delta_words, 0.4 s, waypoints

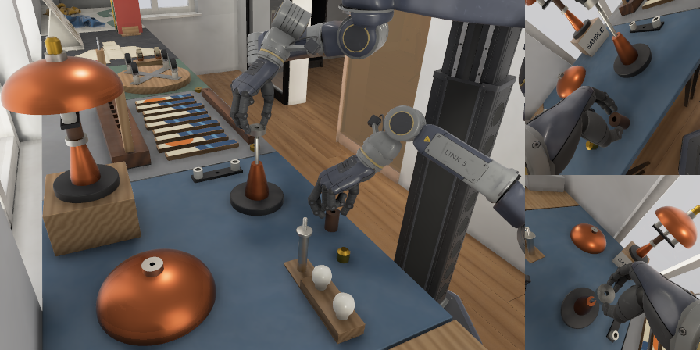R -16 371 850, 2 100 -5, -80 -2 -60, 31, tips 15 23 124, 24 72 125, 6 65 125, -10 43 56, -22 42 51. L 157 520 733, 0 100 0, 100 0 1, 32, tips 16 -25 124, 23 -72 125, 6 -73 125, -10 -40 65, -21 -39 58. Base. Camera 1348, 0 51 86, 100 0 0

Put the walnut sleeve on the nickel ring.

R left 1 down 24 tipaway 0 close 15t502520495i498484496m500497499r500499500l500500500 L left 1 down 10 near 1 tipaway 0 close 9t499497501i500507500m500507500r500500502l500500502 B500500500
